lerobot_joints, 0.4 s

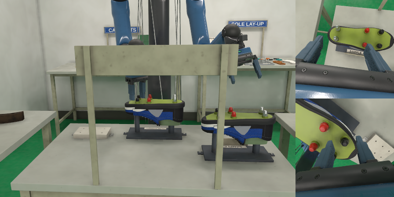R joints -20 23 83 0 -106 152, 546 -50 975, 0 0 -100, 74 -67 0, 50. L joints 19 19 100 0 -79 160, 640 408 1085, 61 21 -77, 6 -97 -21, 94. Torso joints 800. Base. Camera 1803 151 1304, -96 -12 -26, -12 99 -2
{"right_j1.pos": -19.6, "right_j2.pos": 23.5, "right_j3.pos": 82.7, "right_j4.pos": 0.0, "right_j5.pos": -105.9, "right_j6.pos": 151.7, "right_grip.pos": 53, "left_j1.pos": 19.0, "left_j2.pos": 19.0, "left_j3.pos": 100.3, "left_j4.pos": 0.1, "left_j5.pos": -79.2, "left_j6.pos": 160.5, "left_grip.pos": 100, "t1.pos": 800.2, "forward.pos": 0.0, "left.pos": 0.0, "turn_left.pos": 0.0}

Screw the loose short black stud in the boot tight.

{"right_j1.pos": -19.5, "right_j2.pos": 18.0, "right_j3.pos": 97.8, "right_j4.pos": 0.1, "right_j5.pos": -108.0, "right_j6.pos": 151.7, "right_grip.pos": 53, "left_j1.pos": 19.0, "left_j2.pos": 18.8, "left_j3.pos": 100.6, "left_j4.pos": 0.1, "left_j5.pos": -79.4, "left_j6.pos": 160.5, "left_grip.pos": 100, "t1.pos": 800.2, "forward.pos": -0.2, "left.pos": 0.1, "turn_left.pos": 0.0}
